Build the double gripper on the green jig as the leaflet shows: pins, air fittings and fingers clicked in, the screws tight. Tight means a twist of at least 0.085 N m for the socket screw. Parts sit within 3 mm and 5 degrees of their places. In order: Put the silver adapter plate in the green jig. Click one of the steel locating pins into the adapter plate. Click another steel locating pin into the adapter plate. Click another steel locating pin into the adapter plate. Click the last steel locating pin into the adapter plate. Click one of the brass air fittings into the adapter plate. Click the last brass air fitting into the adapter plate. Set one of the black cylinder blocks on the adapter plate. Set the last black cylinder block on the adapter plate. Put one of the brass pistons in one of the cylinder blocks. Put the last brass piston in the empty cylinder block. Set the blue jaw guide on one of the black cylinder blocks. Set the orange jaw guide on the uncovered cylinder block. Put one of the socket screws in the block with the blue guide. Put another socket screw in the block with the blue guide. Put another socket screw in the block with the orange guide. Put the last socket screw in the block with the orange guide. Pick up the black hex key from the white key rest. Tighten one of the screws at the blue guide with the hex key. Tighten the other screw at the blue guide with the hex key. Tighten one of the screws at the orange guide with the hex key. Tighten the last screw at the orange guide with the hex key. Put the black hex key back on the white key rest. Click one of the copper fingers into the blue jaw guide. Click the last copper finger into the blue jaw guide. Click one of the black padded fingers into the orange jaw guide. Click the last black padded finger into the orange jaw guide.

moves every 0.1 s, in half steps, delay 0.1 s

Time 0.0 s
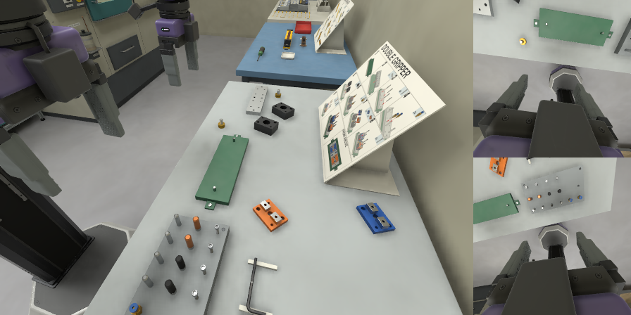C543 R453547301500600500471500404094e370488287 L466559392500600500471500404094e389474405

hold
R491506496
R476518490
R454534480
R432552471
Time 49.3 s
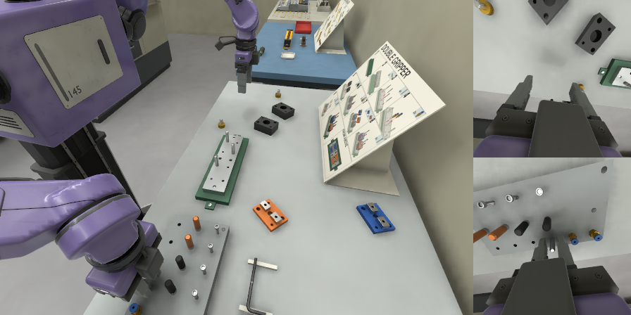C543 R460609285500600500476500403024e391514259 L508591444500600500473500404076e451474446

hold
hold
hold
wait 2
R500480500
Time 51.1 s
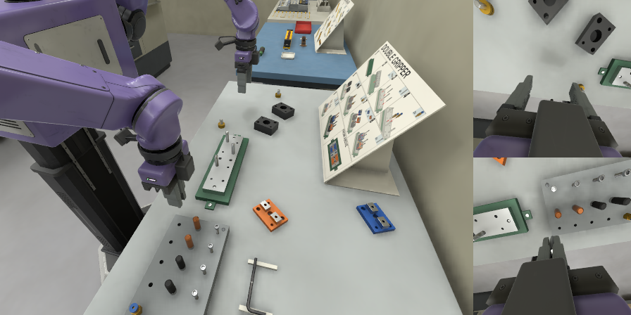C543 R469597324499600499476499403009e414498275 L508591444500600500473500404076e451474446

R585496601e588508581
R584496592e578516574
R578500581
R560516561
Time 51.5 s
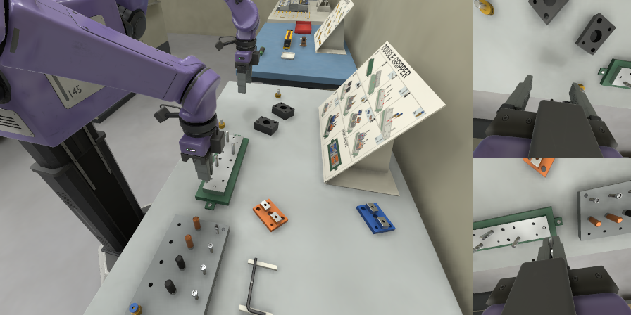C543 R485596342499600500476499403009e433499292 L508591444500600500473500404076e451474446

R542532540
R524540520
R512536507
R504524500
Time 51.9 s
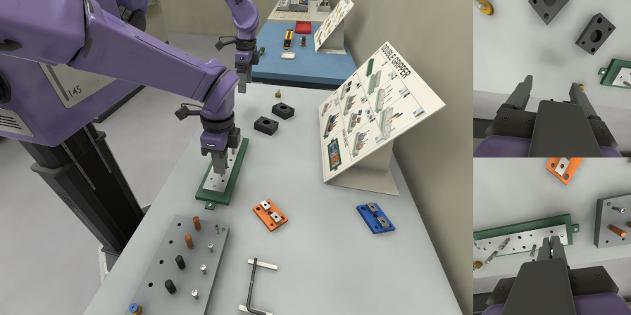C543 R490601347500600500476500403009e438502297 L508591444500600500473500404076e451474446

hold
hold
hold
hold
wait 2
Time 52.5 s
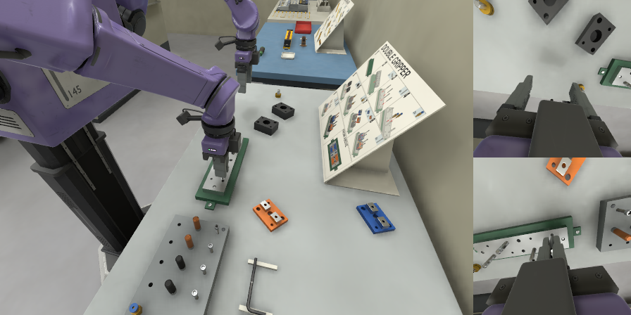C543 R490604347500600500476500403009e439504298 L508591444500600500473500404076e451474446

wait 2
R500504500
R502510501498500499500
R502514501
R502514501
R500518500
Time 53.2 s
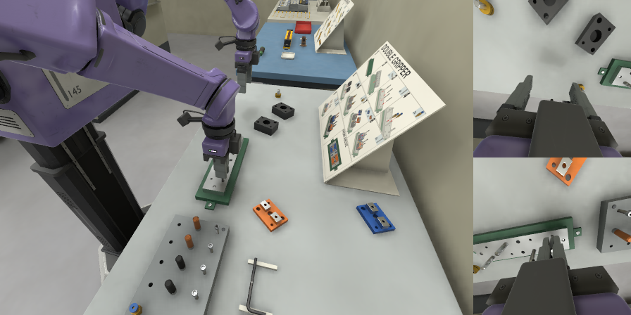C543 R490605347500600500476500403009e440504298 L508591444500600500473500404076e451474446

R498520499e506516496
R500524500e508518497
R500526500
hold
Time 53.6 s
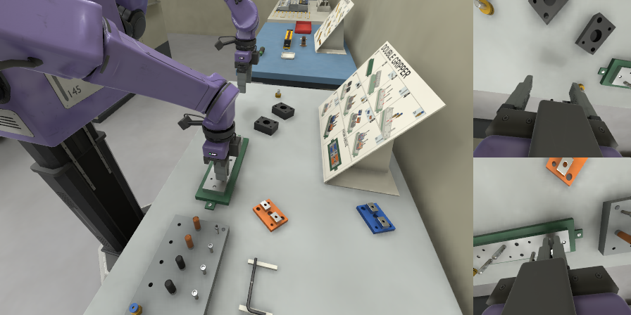C543 R490607347501600499476499403009e441506298 L507591444500600500473500404076e451474446

hold
R500508500
R500502500
R500498500
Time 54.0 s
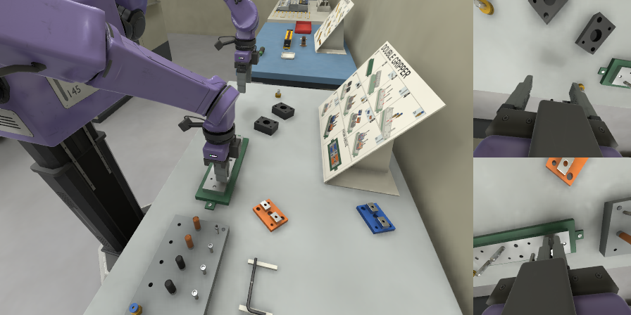C543 R490608347501600499476499403009e441507298 L507591444500600500473500404076e452474446

R500494500
R500492500
hold
hold
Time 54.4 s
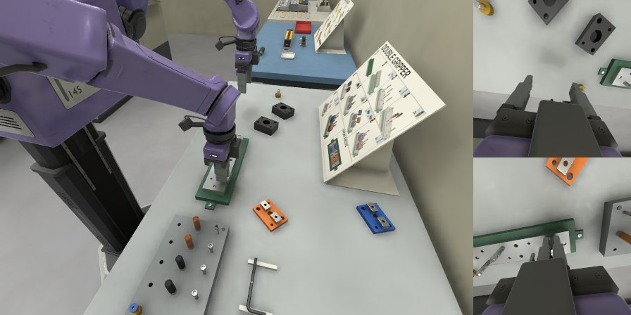C543 R491608347500600499476499403009e441506298 L508591444500600500473500404076e451474446

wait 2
R500500500
R500502500501500498512
hold
R498500499500500500500
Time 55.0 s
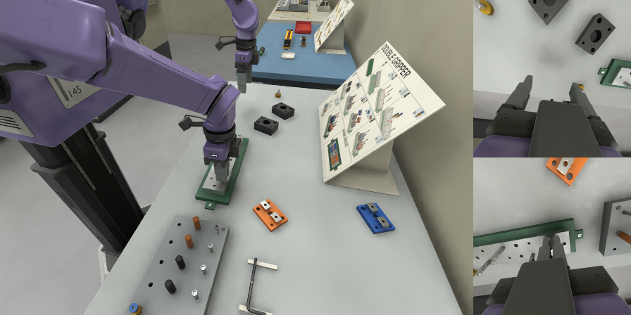C543 R491608347500600500476500403020e441506298 L508591444500600500473500404076e451474446

hold
hold
hold
R500478500
R498454499
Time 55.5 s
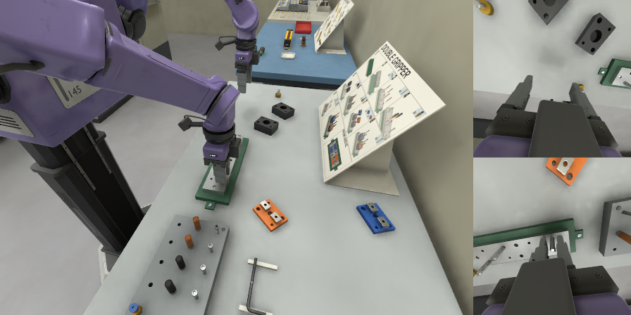C543 R490608347501600500476500403021e441506298 L508591444500600500473500404076e451474446

R493432486e470468479
R483428467500500500506
R470444436
R459466408e435480426
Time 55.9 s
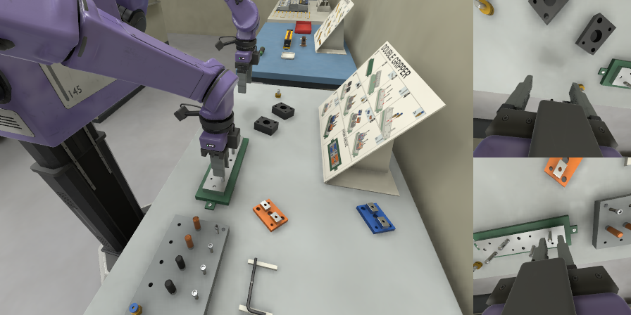C543 R489598345501600500476500403027e436501295 L508592444500600500473500404076e451474446

R448488389e426494415
R443496378e417502411
R442500376e411508415
R442500376e405516419
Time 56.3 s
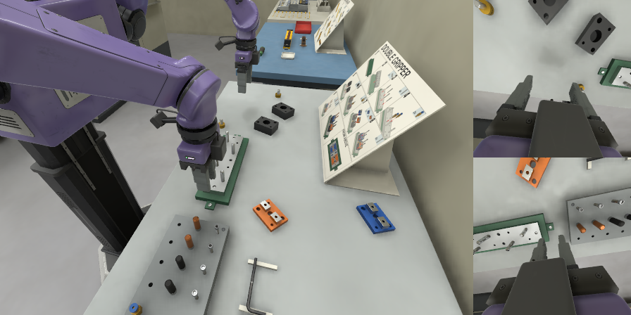C543 R481594326501600500476500403027e420499278 L508591444500600500473500404076e452474446

R440502375e399524423
R441502373e395530430
R441502373e392538437
R441502373e389550443
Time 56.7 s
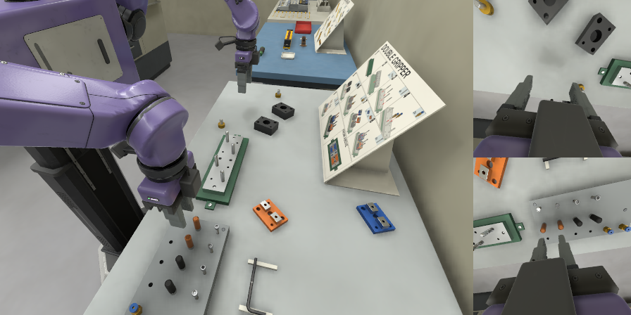C543 R472594307501600500476501403027e407502268 L508591444500600500473500404076e452474446

R442502376e390556452
R444504383499498504500e395562460
R451514401e417562471
R462524422
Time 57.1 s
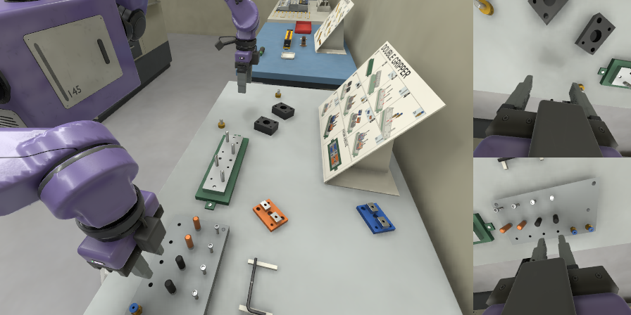C543 R462594286501600501476501403027e387511259 L508591444500600500473500404076e452474446

R477532450
R487534473
R496524490
hold
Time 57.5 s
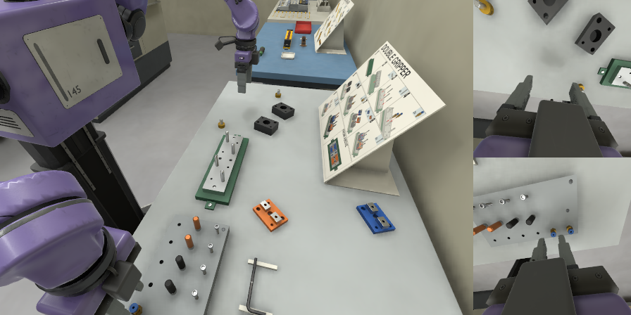C543 R457599275500600500477500403027e380520256 L508591444500600500473500404076e452474446

hold
hold
hold
hold
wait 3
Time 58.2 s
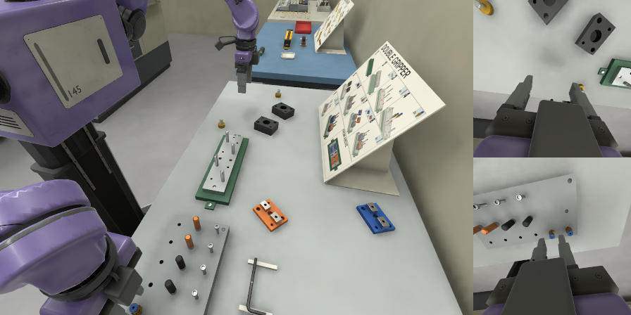C543 R457600275500600500477500403027e380519256 L508591444500600500473500404076e452474446

R499512502
R499526502
R499538502500502500500
R500542500
R500536500
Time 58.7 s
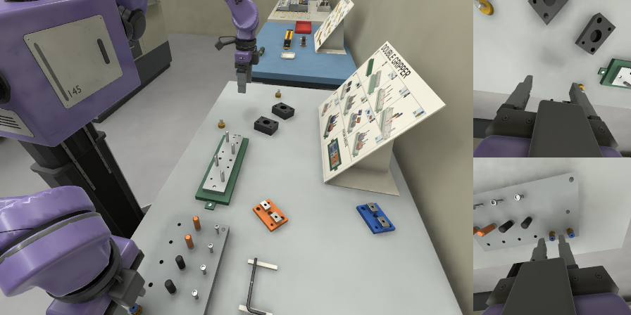C543 R457604276500600500476500403027e382519256 L508591444500600500473500404076e452474446

R500528500501500498500
hold
hold
R499502502
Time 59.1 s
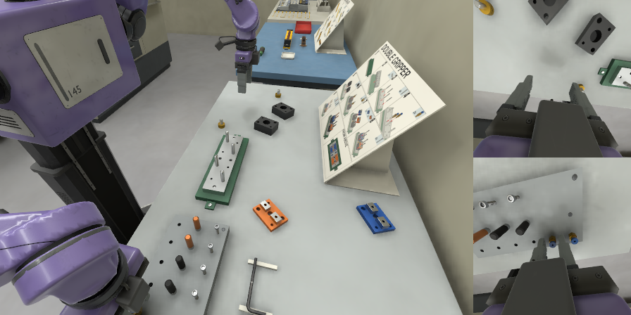C543 R457609275500600500476500403027e383520256 L508591444500600500473500404076e452474446

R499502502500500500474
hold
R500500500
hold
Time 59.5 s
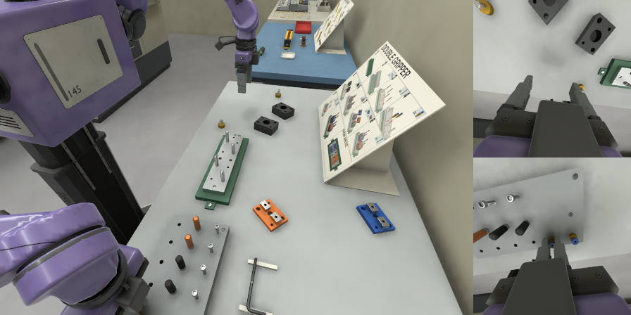C543 R457609276500600500476500403012e383520256 L508591444500600500473500404076e452474446

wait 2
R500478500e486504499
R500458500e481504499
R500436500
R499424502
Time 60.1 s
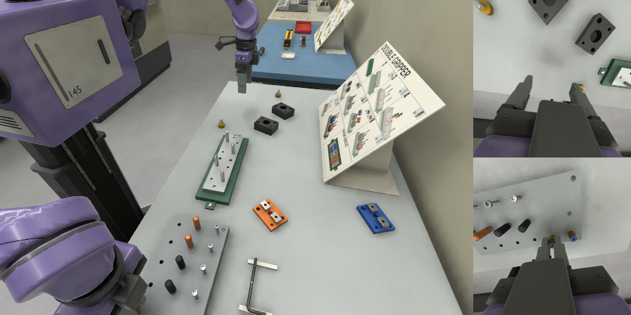C543 R457605275501600500476500403012e381521256 L508591444500600500473500404076e451474446

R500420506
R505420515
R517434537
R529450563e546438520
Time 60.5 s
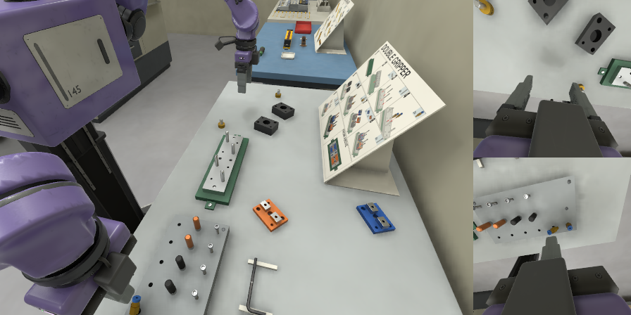C543 R458591277501600500476500403000e378518257 L508591444500600500473500404076e452474446

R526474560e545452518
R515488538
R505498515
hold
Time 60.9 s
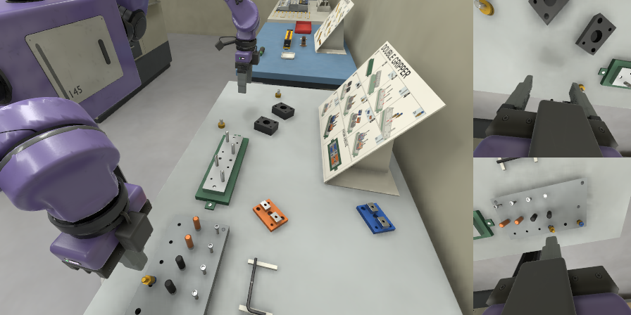C543 R462587286500600500476500403000e384510260 L508592444500600500473500404076e451474446

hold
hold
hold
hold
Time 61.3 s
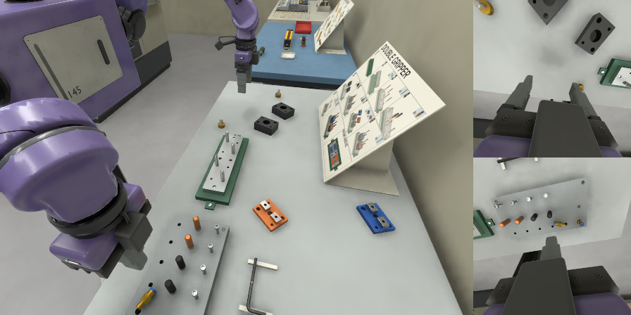C543 R461587285500600500476500403000e385510260 L508591444500600500473500404076e451474446

R497506497500486500534
R495512491500468500500
R494520489500448500500
R493526486500434500500
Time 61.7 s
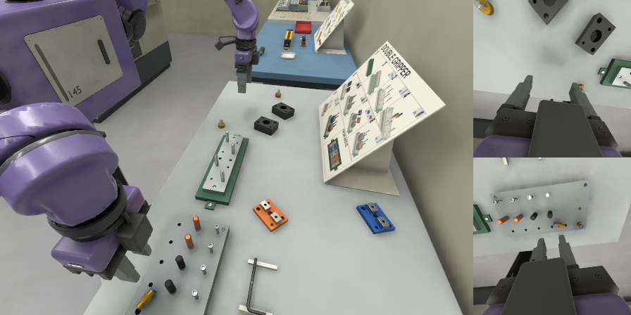C543 R461588285500600500486500401034e384511259 L508591444500600500473500404076e451474446

R493528484500428500500e488540487
R491530484500424500500e488542487
R492530482500424500500e487540488
R490530483500424500500
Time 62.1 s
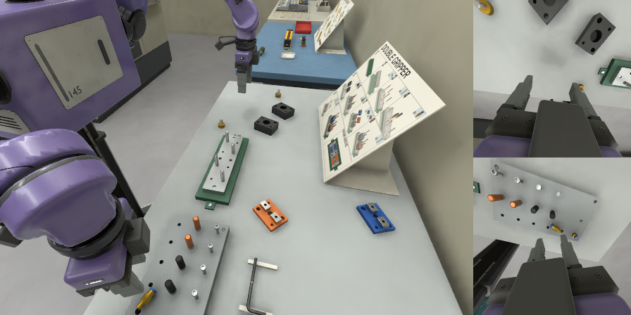C543 R460593282500600500534500406034e382519257 L508591444500600500473500404076e451474446

R490530483500424500500
R491528484498424499500
R491528484500426500500
R493526484500434500500
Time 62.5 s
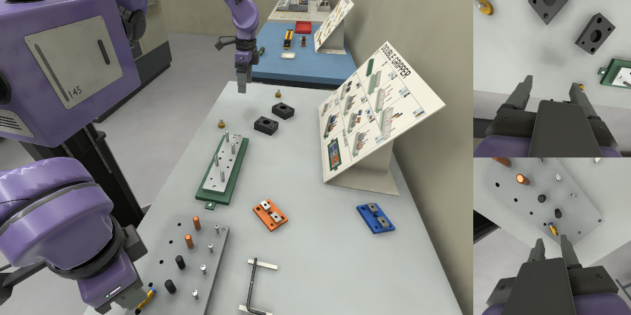C543 R458598279500600500568500426034e380523256 L508591444500600500473500404076e451474446

R494524489500450500500
R497520492498468499500
R499512497498484499500
hold
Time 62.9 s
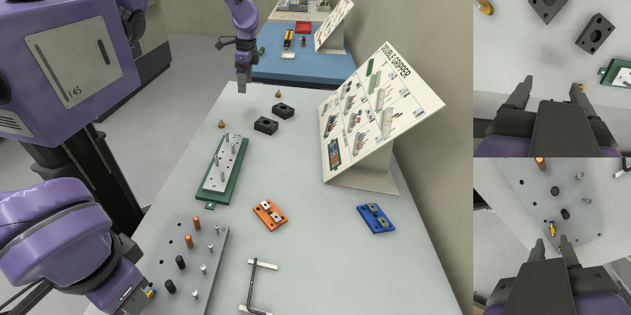C543 R457602277500600500586500448034e379526255 L508591444500600500473500404076e451474446

R500502500500498500500
hold
hold
hold
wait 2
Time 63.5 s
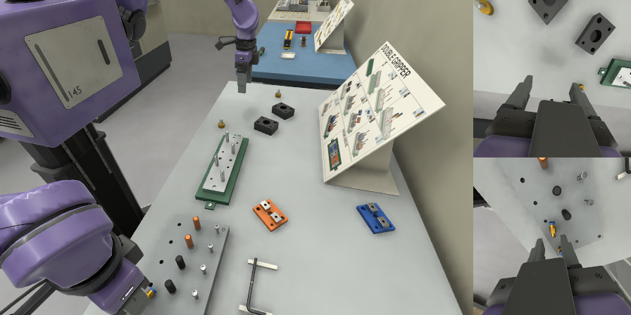C543 R457603277500600500586500450034e379526255 L508591444500600500473500404076e451474446

hold
R502510501500508500500
R506522500500516500500
R506536500500516500500
R504542501
R500540500500504500500
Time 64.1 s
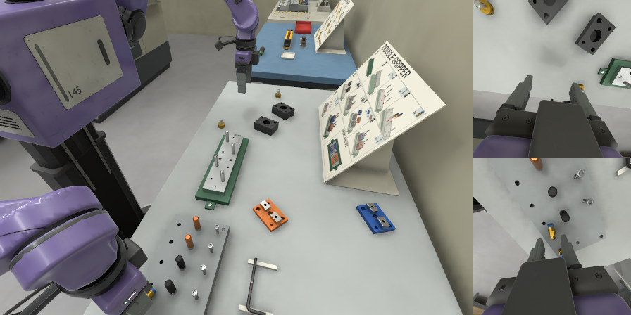C543 R458606277500600500583500444034e381525255 L508591444500600500473500404076e451474446

R497534501
R498522499
R500512500
hold
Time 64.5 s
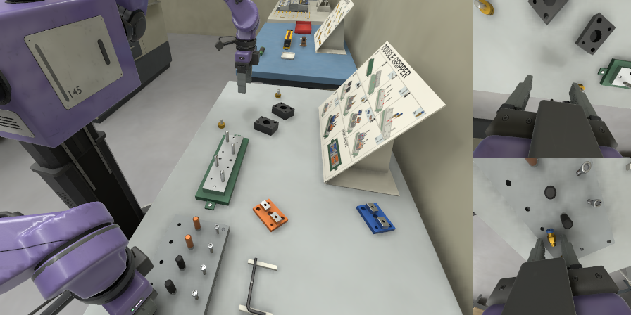C543 R458612277500600500582500443034e384525255 L508591444500600500473500404076e451474446

R500500500500500500466
hold
hold
R500500500
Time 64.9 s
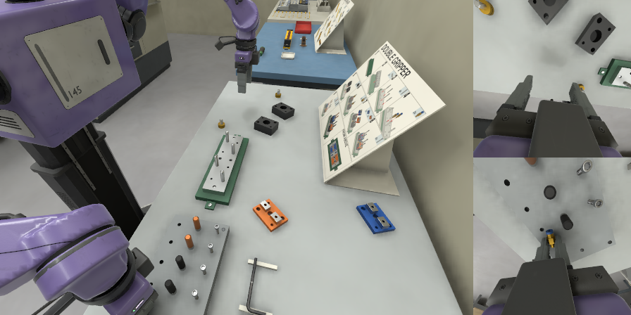C543 R458612277500600500582500443015e384525255 L508591444500600500473500404076e451474446

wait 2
R500480500e490506498
R500458500
R500436500
R501424503
